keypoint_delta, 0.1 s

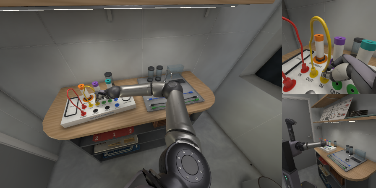R -297 469 420, -67 69 -26, -34 2 94, 0, tips 14 32 106, 16 44 106, 6 38 53, -8 36 46. Base. Head -43 45. Camera 1408, 0 70 71, 100 0 0

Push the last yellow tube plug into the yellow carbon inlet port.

R497498500504503499504503499t501523491i502479490m500500500r500500500 B500500500
